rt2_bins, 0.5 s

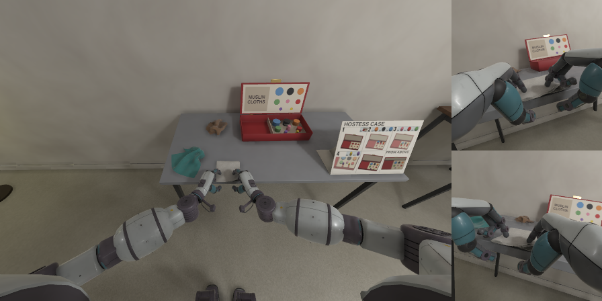R 564 -50 -1, 46 46 -76, 85 0 52, 35, tips 22 20 153, 21 97 155, 9 54 93. L 564 37 -2, 45 -47 -76, -86 -2 -50, 35, tips 21 -20 153, 22 -97 154, 9 -54 93. Base. Head 0 48. Camera 125 0 733, 67 0 -74, 0 -100 0

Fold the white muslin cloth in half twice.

0 120 128 128 128 128 128 181 128 128 128 128 127 128 128 128 128 121 128 128 128 128 128 184 128 128 128 128 129 128 128 128 128 128 128 128 128 128
